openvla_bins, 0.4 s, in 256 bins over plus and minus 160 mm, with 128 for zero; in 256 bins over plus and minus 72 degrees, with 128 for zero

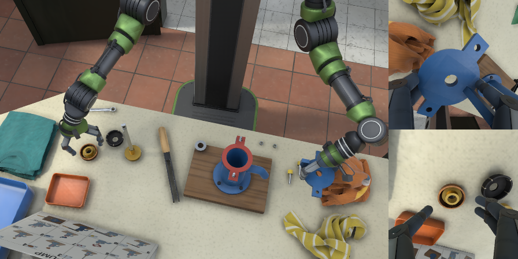R -383 60 1340, 13 60 79, 89 -42 17, 79, tips 0 -48 146, 12 49 147, -12 48 147. L 379 138 1189, -19 53 83, -92 19 -34, 66, tips 0 43 143, 12 -41 145, -12 -39 145. Camera 1277, 1 -46 -89

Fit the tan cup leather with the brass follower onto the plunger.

128 129 130 118 132 129 153 128 128 128 128 126 128 128 128 128 128 128 128 128 128 128 104 128 128 128 128 128 128 128 128 128
